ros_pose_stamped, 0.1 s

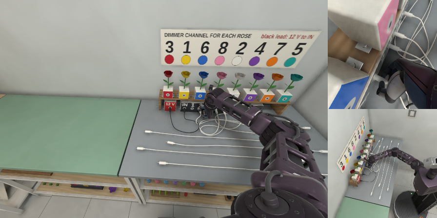R 535 -438 23, 65 33 -68, -34 -68 -65, 0, tips 13 30 90, 15 48 92, 6 38 53, -8 36 47, -19 35 42. Base. Camera 124 -36 543, 67 -29 -68, -39 -92 0
pose: {position: {x: 0.5352, y: -0.4376, z: 0.0232}, orientation: {x: -0.872, y: 0.284, z: -0.281, w: 0.284}}
gripper: {position: 0.0002}
thumb: {thumb_x: 0.0128, thumb_y: 0.0303, thumb_z: 0.0896}
index: {index_x: 0.0153, index_y: 0.0481, index_z: 0.0921}
middle: {middle_x: 0.0056, middle_y: 0.0380, middle_z: 0.0526}
ring: {ring_x: -0.0083, ring_y: 0.0364, ring_z: 0.0470}
little: {little_x: -0.0187, little_y: 0.0350, little_z: 0.0425}
base: {forward: 0.0000, left: 0.0000, turn_left: 0.000}

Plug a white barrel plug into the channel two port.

pose: {position: {x: 0.5404, y: -0.4383, z: 0.0245}, orientation: {x: -0.871, y: 0.281, z: -0.284, w: 0.284}}
gripper: {position: 0.0000}
thumb: {thumb_x: 0.0179, thumb_y: 0.0517, thumb_z: 0.0753}
index: {index_x: 0.0203, index_y: 0.0256, index_z: 0.0742}
middle: {middle_x: 0.0056, middle_y: 0.0380, middle_z: 0.0525}
ring: {ring_x: -0.0086, ring_y: 0.0361, ring_z: 0.0475}
little: {little_x: -0.0185, little_y: 0.0350, little_z: 0.0423}
base: {forward: 0.0002, left: 0.0000, turn_left: 0.001}
